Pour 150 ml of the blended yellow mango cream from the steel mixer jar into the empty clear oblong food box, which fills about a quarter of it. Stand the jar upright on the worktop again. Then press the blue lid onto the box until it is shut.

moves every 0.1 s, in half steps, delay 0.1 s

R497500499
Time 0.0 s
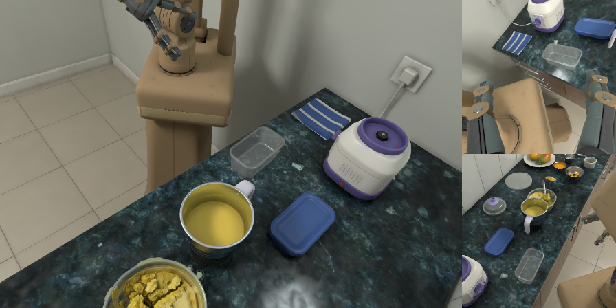C548 R481576402582557498480525405106t500437622i510562623m490562623e466531444

R498502494499500503500
R501504489498502507500
R504508480498506511500
R504514469496510518500
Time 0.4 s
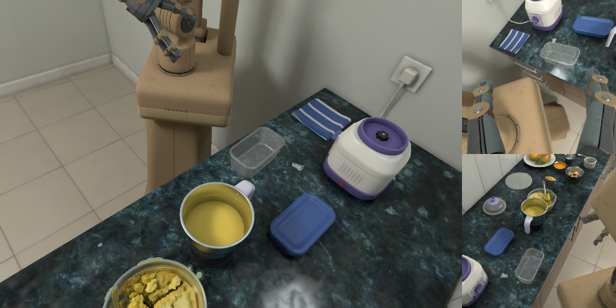C548 R481577400579561495477523405106t500437622i510562623m490562623e467531444

R507518459493516523500
R511520452494520525500
R514522447494524525500
R514522447492528522500
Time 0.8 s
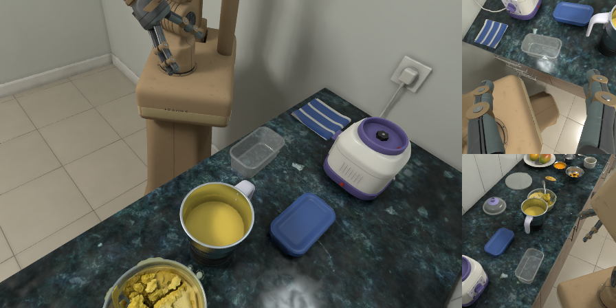C548 R484581390565574483462513409106t500437622i510562623m490562623e469531447

R514522449491532518500
R513526451493534517500
R512530454494534515500
R511532456494534513500
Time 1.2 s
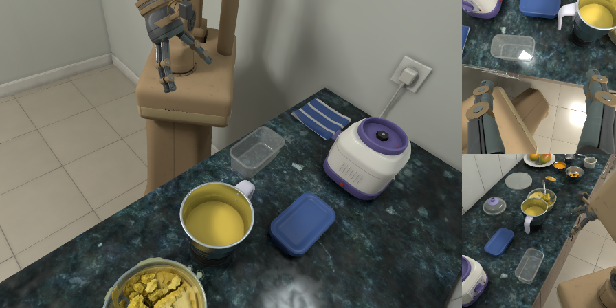C548 R487587379549580466440503420106t500437622i510562623m490562623e471531449

R506534460493534511500
R502538463492534509500
R500542462491534510500
R497542461489534510500
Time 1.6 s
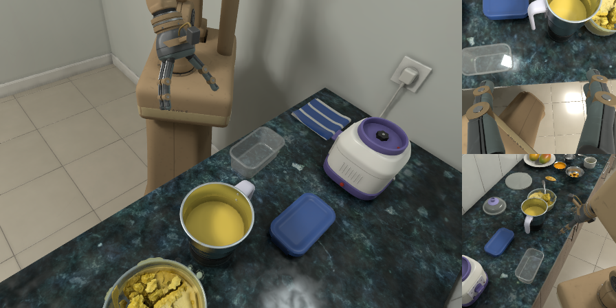C548 R488595371533581451422494438106t500437622i510562623m490562623e470531448

R497540461484532510500
R495542460482530508500
R495540455479528505500
R496536451475524502500
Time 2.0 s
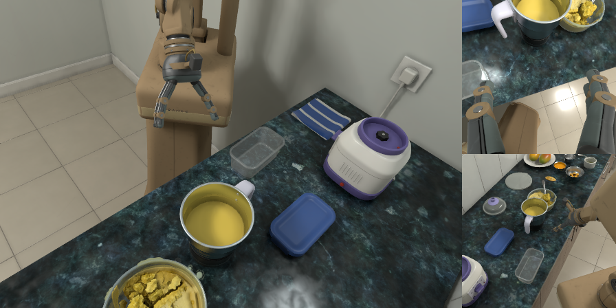C548 R488604361516575435411483458106t500437622i510562623m490562623e472531441

R499534448472520499500
R504532448470514493500
R510530448468510487500
R513530451469506483500
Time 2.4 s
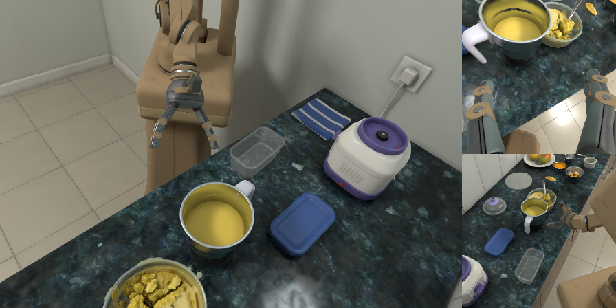C548 R489610350510558419406479474106t500437622i510562623m490562623e475535428

R514532455471502478500
R514532459473500475500
R511532465477498474500
R509532472482496477500
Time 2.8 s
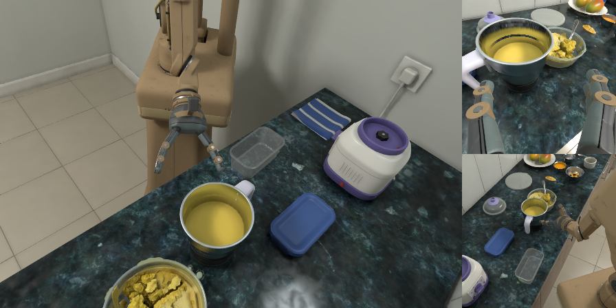C548 R492616341517539410403491478106t500437622i510562623m490562623e478545412

R506526481485496482500
R503518491489498487500
R501508496495498491500
hold
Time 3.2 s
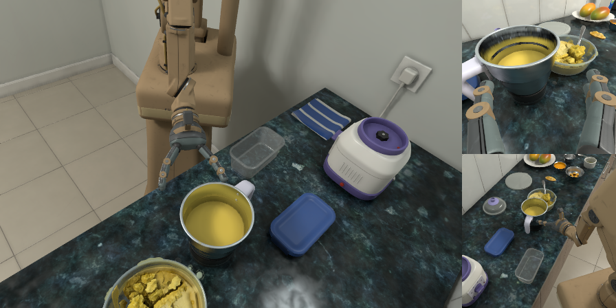C548 R494620338523530407403500476106t500437622i510562623m490562623e478552405

R497500499
hold
hold
hold
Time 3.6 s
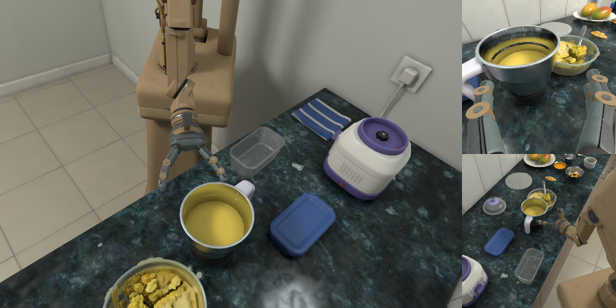C548 R494620338523529407403500476106t500437622i510562623m490562623e478552405

hold
R495500497
hold
hold
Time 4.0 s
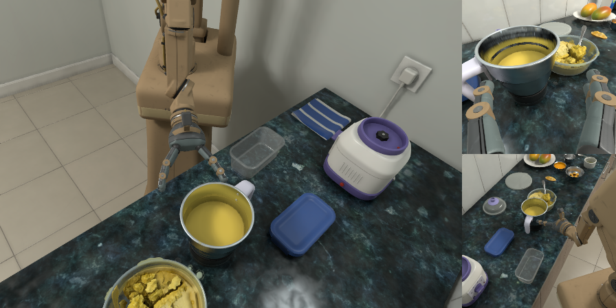C548 R493620338523529407403500476106t500437622i510562623m490562623e478552405

hold
R499512498498502501500
R501528497496502499500
R506550492495500497500
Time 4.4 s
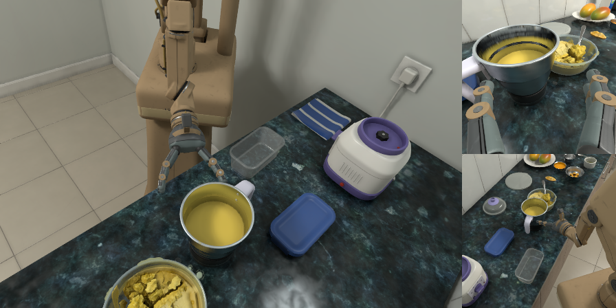C548 R494623337522528407403500477106t500437622i510562623m490562623e479555402

R510568486493500498500
R518574477491500497500
R523568469491500497500
R530554458491500499500
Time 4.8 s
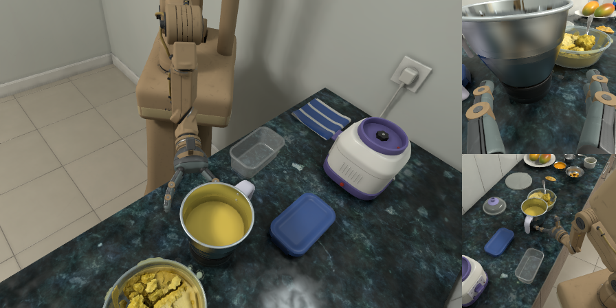C548 R498638332523521405403500477106t500437622i510562623m490562623e483573394

R536540450494500500500
R532522451497500499500
R526510459
R518502473
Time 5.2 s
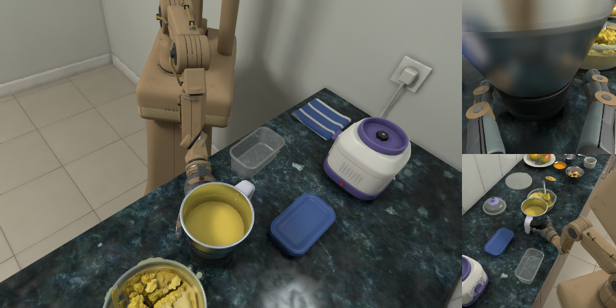C548 R505644322523518404403500477106t500437622i510562623m490562623e486583394

R509500484
hold
R499500498
hold
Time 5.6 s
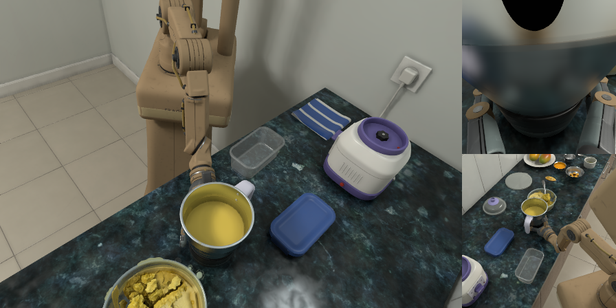C548 R506644320523518404403500477106t500437622i510562623m490562623e487584394

hold
Rt500503500i500497500m500497500
Rt500505500i500495500m500495500
hold
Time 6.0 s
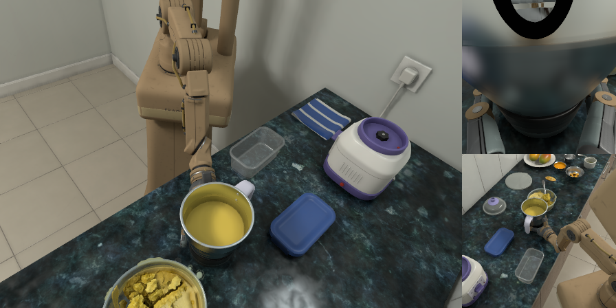C548 R506644320523518404403500476106t500439623i510559624m490559624e487584394

Rt500504500i500496500m500496500
Rt500504500i500496500m500496500
Ri500496500m500496500
Rt500498500i500501500m500496500
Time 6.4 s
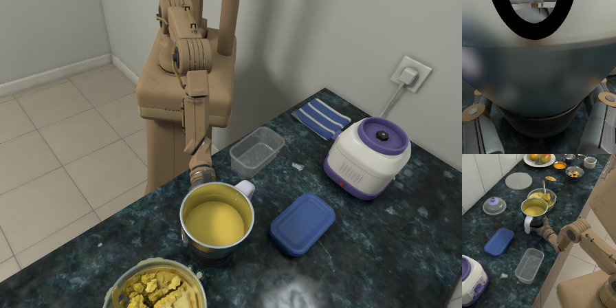C548 R506644320523518404403500477099t500443622i510556623m490555623e487584394

Rt500506502i500495501m500496501
Rt500520504i500484503m500486503
Rt500533502i500474503m500475503
R498498501t500535501i500472503m500472502
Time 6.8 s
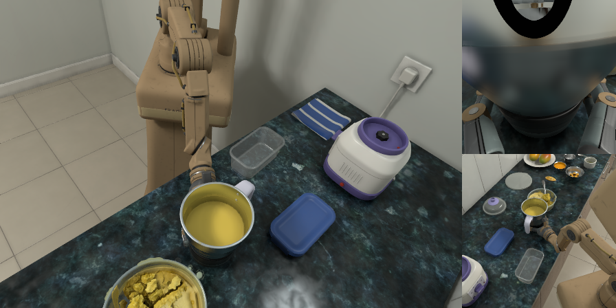C548 R506644320523518404403500476095t500445623i510555623m490554624e487584394

R498490501500498500500t500535500i500471502m500471501
R497478505500494500500
R498460511497488499500
R496448520496484499500
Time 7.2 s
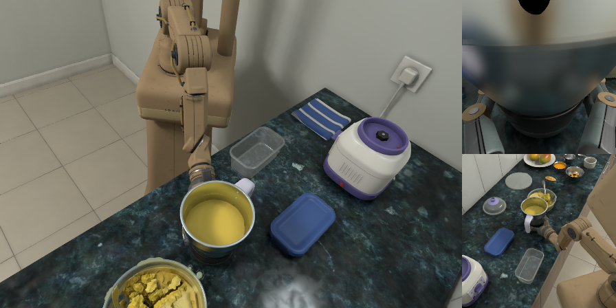C548 R507640321527518406404500472095t500445623i510555624m490554624e485580394

R495438529492480503500
R498438537492474507500
R498448543490472514500
R498458545489474516500
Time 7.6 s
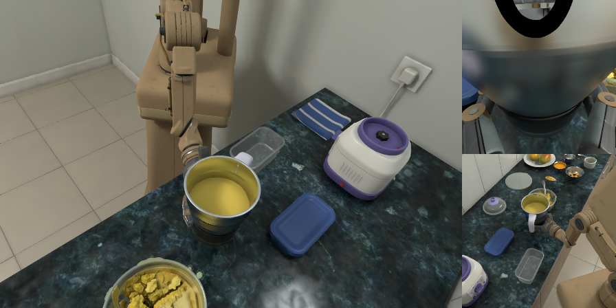C548 R506629329543516411411492456095t500445623i510555624m490554624e479569395

R499468547487476519500
R499476547486478520500
R497482547484478520500
R498486549482478521500
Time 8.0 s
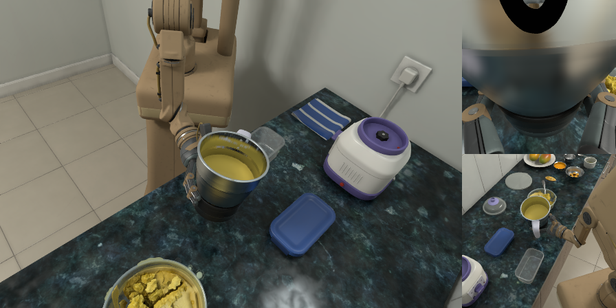C548 R507624339555515418422474443095t500445623i510555624m490553624e474563397

R500492549482480521500
R499496547482482521500t500537499i500471501
R498498543480482522500
R499502540479484520500
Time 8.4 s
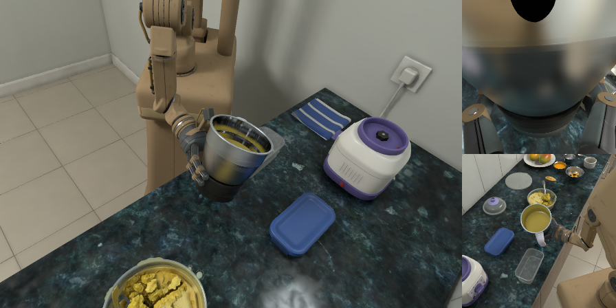C548 R507623349563514424436454438095t500444623i510554624m490553624e471562397

R499504534480486517500
R498504526484490514500
R498502518489494510500
R498500511494496506500
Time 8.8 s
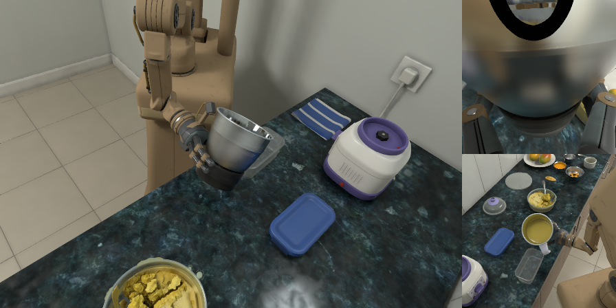C548 R507625355568512427447439441095t500444623i510554624m490552624e469565396

R498498507
R499498503
hold
hold
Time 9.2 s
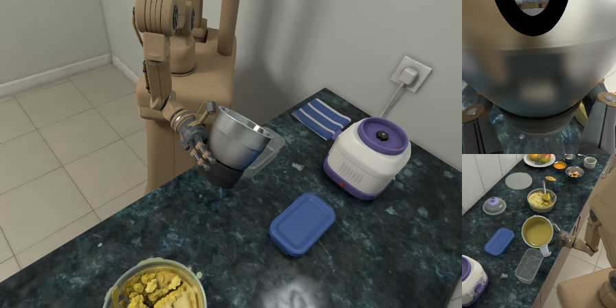C548 R507625356568512428448438441095t500444623i510554624m490552624e468565396

hold
hold
R497496503
hold
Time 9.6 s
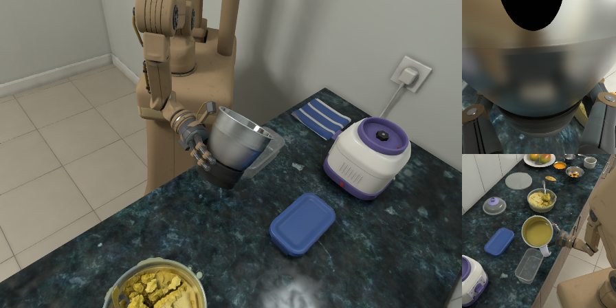C548 R507625356568512428448438441095t500444623i510554624m490552624e468565396

hold
hold
hold
hold
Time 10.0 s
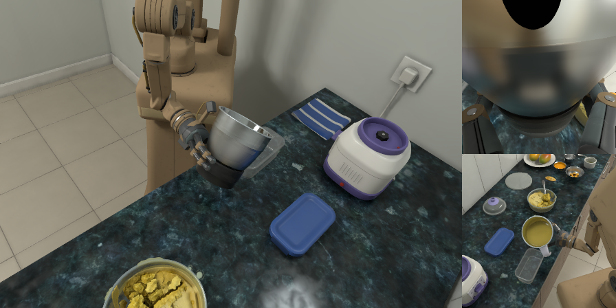C548 R507625356568512428448438441095t500444623i510554624m490552624e468565396

hold
hold
hold
hold
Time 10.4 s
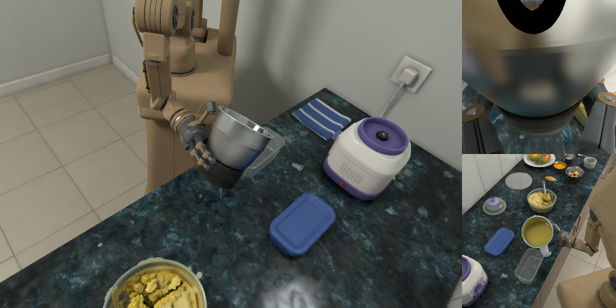C548 R507625356568512428448438441095t500444623i510554624m490552624e468565396

hold
hold
hold
hold
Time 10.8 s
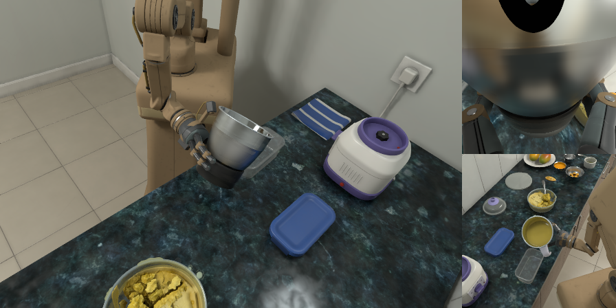C548 R507625356568512428448438441095t500444623i510554624m490552624e468565396

hold
R496492501499500504500
R494488500493502511500
R491484497485504518500
